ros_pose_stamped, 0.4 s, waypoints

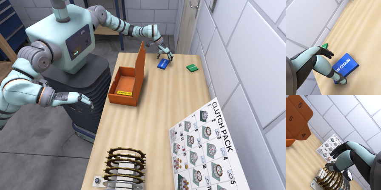R 421 -360 268, 33 17 -93, 83 42 37, 26, tips 13 20 104, 18 59 105, 4 59 105. L 510 294 48, 0 0 -100, -100 3 0, 78, tips 12 6 105, 18 -84 105, 3 -84 106. Base. Camera 751 -576 745, -27 58 -77, 91 41 -1
right_pose: {position: {x: 0.4213, y: -0.3602, z: 0.2677}, orientation: {x: 0.515, y: 0.837, z: 0.159, w: 0.097}}
right_gripper: {position: 0.0261}
right_thumb: {thumb_x: 0.0125, thumb_y: 0.0201, thumb_z: 0.1042}
right_index: {index_x: 0.0177, index_y: 0.0587, index_z: 0.1053}
right_middle: {middle_x: 0.0037, middle_y: 0.0589, middle_z: 0.1054}
left_pose: {position: {x: 0.5095, y: 0.2938, z: 0.0479}, orientation: {x: 0.697, y: -0.717, z: 0.000, w: 0.003}}
left_gripper: {position: 0.0776}
left_thumb: {thumb_x: 0.0125, thumb_y: 0.0059, thumb_z: 0.1046}
left_index: {index_x: 0.0178, index_y: -0.0843, index_z: 0.1053}
left_middle: {middle_x: 0.0030, middle_y: -0.0843, middle_z: 0.1056}
base: {forward: 0.0000, left: 0.0000, turn_left: 0.000}

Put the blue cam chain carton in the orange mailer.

right_pose: {position: {x: 0.4212, y: -0.3603, z: 0.2678}, orientation: {x: 0.515, y: 0.837, z: 0.159, w: 0.098}}
right_gripper: {position: 0.0257}
right_thumb: {thumb_x: 0.0121, thumb_y: 0.0204, thumb_z: 0.1046}
right_index: {index_x: 0.0177, index_y: 0.0588, index_z: 0.1053}
right_middle: {middle_x: 0.0032, middle_y: 0.0586, middle_z: 0.1054}
left_pose: {position: {x: 0.5098, y: 0.2937, z: 0.0152}, orientation: {x: 0.698, y: -0.716, z: 0.000, w: 0.002}}
left_gripper: {position: 0.0773}
left_thumb: {thumb_x: 0.0125, thumb_y: 0.0062, thumb_z: 0.1049}
left_index: {index_x: 0.0178, index_y: -0.0843, index_z: 0.1056}
left_middle: {middle_x: 0.0030, middle_y: -0.0844, middle_z: 0.1056}
